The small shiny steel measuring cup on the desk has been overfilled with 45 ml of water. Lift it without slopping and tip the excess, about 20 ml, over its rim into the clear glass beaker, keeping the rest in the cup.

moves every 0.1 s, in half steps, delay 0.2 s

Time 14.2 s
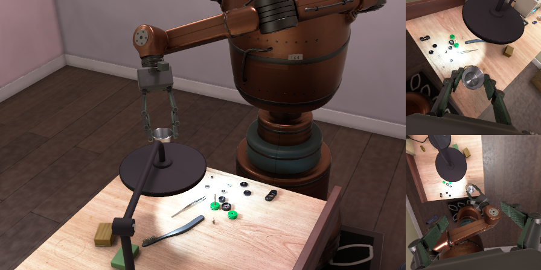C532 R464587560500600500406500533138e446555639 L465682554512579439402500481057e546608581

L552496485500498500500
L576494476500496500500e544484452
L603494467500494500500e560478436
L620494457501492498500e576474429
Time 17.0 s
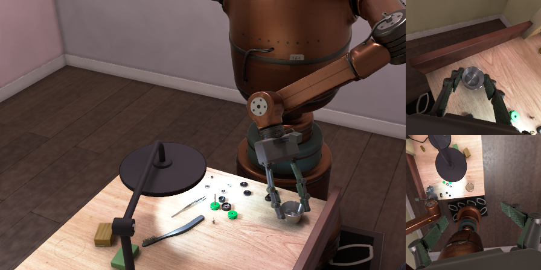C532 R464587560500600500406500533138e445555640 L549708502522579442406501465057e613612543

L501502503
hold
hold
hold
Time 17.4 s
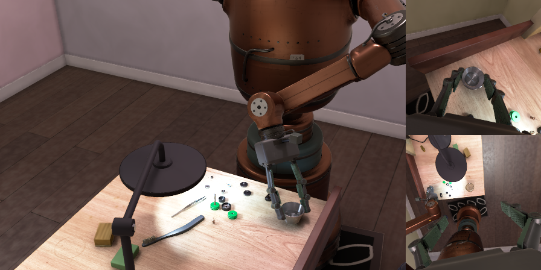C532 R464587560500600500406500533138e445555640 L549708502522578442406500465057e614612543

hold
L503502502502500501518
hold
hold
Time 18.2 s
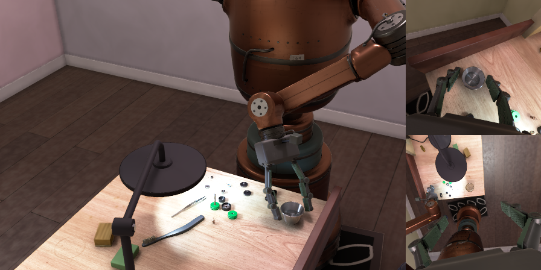C532 R464587560500600500406500533138e445555640 L549708502522579443406500465075e614612543

L501492506
L500482512
L496464521e489476503
L491446530
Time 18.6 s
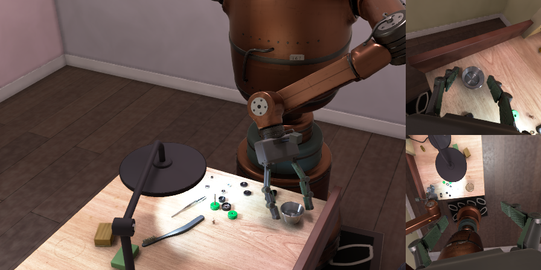C532 R464587560500600500406500533138e445555640 L548708503521579443406500465085e614612543

L489428538
L487420544
L487422544
L488430539e481460507
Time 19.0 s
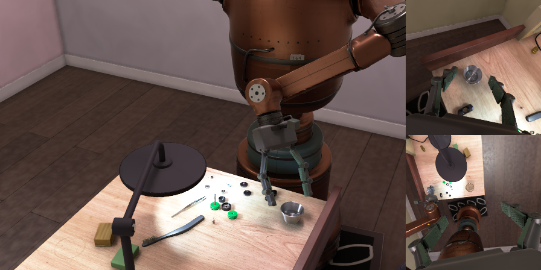C532 R464587560500600500406500533138e445555640 L547699507521579442406499465089e614607544

L492450528e484468507
L496466518
L501484510
hold
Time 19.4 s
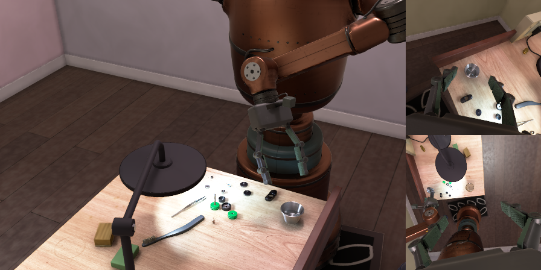C532 R464587560500600500406500533138e445555640 L544688513521579442406499465089e613599545

hold
hold
L502500501
hold
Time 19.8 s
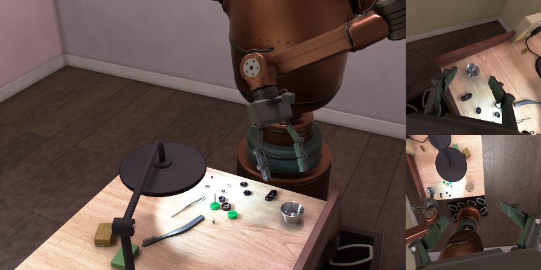C532 R464587560500600500406500533138e445555640 L544687514521579442406500465089e613598545

hold
hold
hold
hold
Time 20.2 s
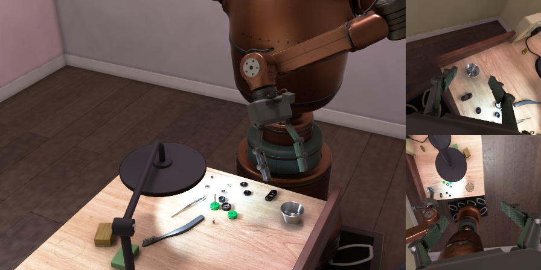C532 R464587560500600500406500533138e445555640 L544686514521579442406500465089e613598545

hold
hold
hold
hold
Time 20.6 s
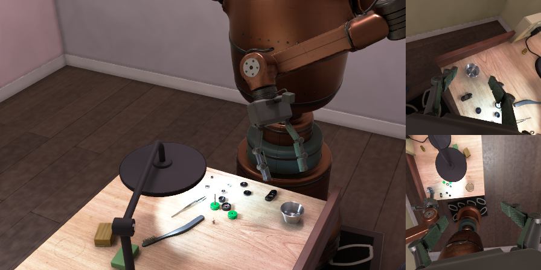C532 R464587560500600500406500533138e445555640 L544686514521579442406500465089e613598545

hold
hold
hold
hold
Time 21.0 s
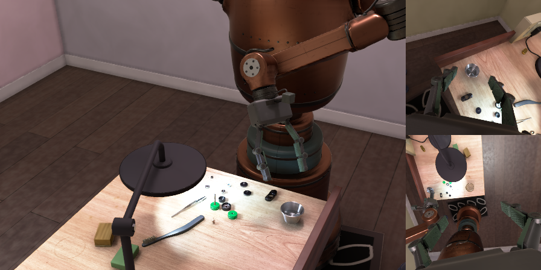C532 R464587560500600500406500533138e445555640 L544686514521579442406500465089e613598545

hold
hold
hold
hold
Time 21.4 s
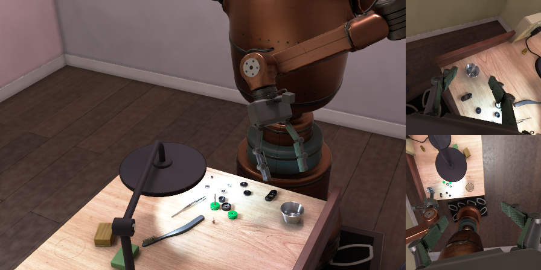C532 R464587560500600500406500533138e445555640 L544686514521579442406500465089e613598545

done
